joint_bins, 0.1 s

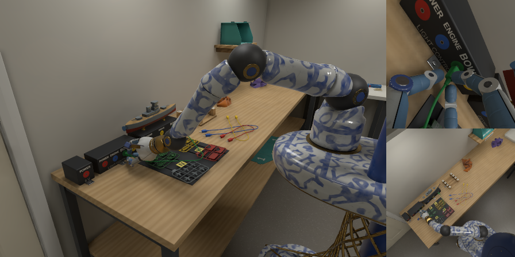R joints -47 68 -20 85 54 -27 47, 705 285 38, 87 -1 -50, 24 -87 44, 14, tips 0 -19 146, 9 5 147, -14 8 146. Torso joints 578. Base. Camera 51 842 514, 50 -76 -41, -84 -55 0

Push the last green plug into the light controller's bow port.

128 127 129 129 127 127 128 18 128 129 128 128 128 128 129 127 128 128 128 128 128
